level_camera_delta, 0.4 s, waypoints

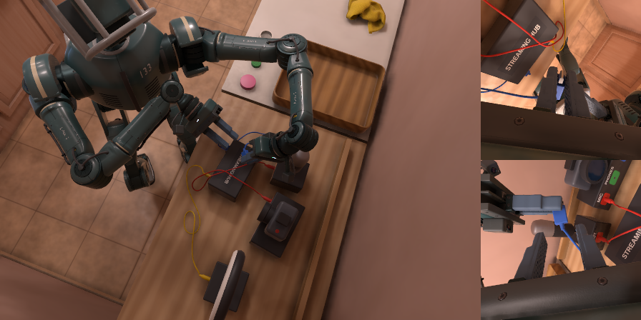R 16 896 369, 77 39 -50, -56 79 -24, 38. L 71 913 316, -58 81 -2, -81 -58 -6, 11. Base. Camera 1171, 5 94 33, 100 -5 0

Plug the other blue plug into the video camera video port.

R499500499 L500500499500500500489 B541458548
